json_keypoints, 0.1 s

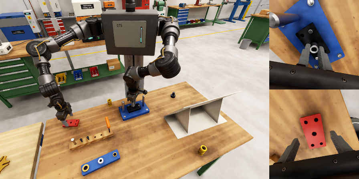R 504 -406 901, 0 0 -100, -99 -15 0, 79. L 341 40 931, 0 0 -100, 95 -31 0, 21. Base. Camera 987 121 1624, -76 -8 -64, -10 100 -1
{"right": {"points": [503.2, -406.0, 1020.9, 552.7, -398.8, 901.0, 454.3, -413.2, 900.8]}, "left": {"points": [341.3, 39.9, 1051.4, 360.5, 33.4, 931.3, 321.7, 45.9, 931.4]}, "base": [0.0, 0.0, 0.000]}

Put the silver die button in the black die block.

{"right": {"points": [503.1, -405.9, 1021.1, 552.6, -398.7, 901.2, 454.1, -413.2, 901.0]}, "left": {"points": [341.5, 39.8, 1045.2, 350.7, 36.5, 925.2, 331.7, 42.6, 925.3]}}
